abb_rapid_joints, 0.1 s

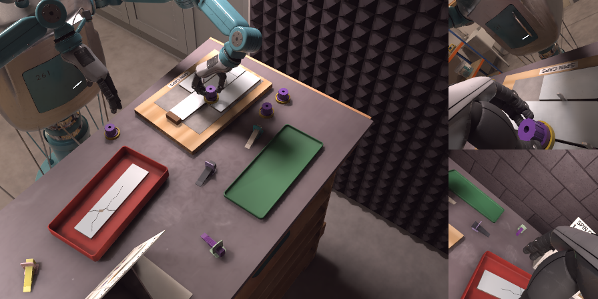R joints 129 18 -80 96 -98 98 -103, 509 -27 249, 0 0 -100, 100 0 0, 96, tips 15 -12 123, 21 106 124, 4 106 125. L joints 117 32 -119 48 145 -103 -118, 551 288 69, 0 1 -100, 66 75 0, 28, tips 14 -24 124, 25 -67 125, 7 -68 126. Torso joints 225. Base. Camera 1367 -391 1130, -46 41 -79, 69 72 -3
T_ROB_R: MoveAbsJ [129.0,17.7,-80.0,95.9,-98.4,97.8,-103.1], vmax, fine, tool0;
T_ROB_R: g_MoveTo 96.0;
T_ROB_R: Set_thumb [15.0,-12.0,123.1];
T_ROB_R: Set_index [21.2,105.6,124.3];
T_ROB_R: Set_middle [4.0,106.3,125.3];
T_ROB_L: MoveAbsJ [117.2,32.4,-119.0,48.0,145.2,-103.2,-118.3], vmax, fine, tool0;
T_ROB_L: g_MoveTo 28.3;
T_ROB_L: Set_thumb [14.2,-24.4,124.1];
T_ROB_L: Set_index [24.7,-67.2,125.4];
T_ROB_L: Set_middle [6.9,-68.1,125.8];
Set_torso [224.8];
Set_base [0.0,0.0,0.0];

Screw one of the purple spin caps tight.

T_ROB_R: MoveAbsJ [129.1,17.7,-79.9,95.9,-98.3,97.9,-103.2], vmax, fine, tool0;
T_ROB_L: MoveAbsJ [119.5,45.2,-114.6,64.8,143.4,-84.8,-91.2], vmax, fine, tool0;
T_ROB_L: g_MoveTo 31.7;
T_ROB_L: Set_thumb [14.3,-22.4,124.1];
T_ROB_L: Set_index [24.7,-69.7,125.5];
T_ROB_L: Set_middle [6.9,-69.8,125.8];
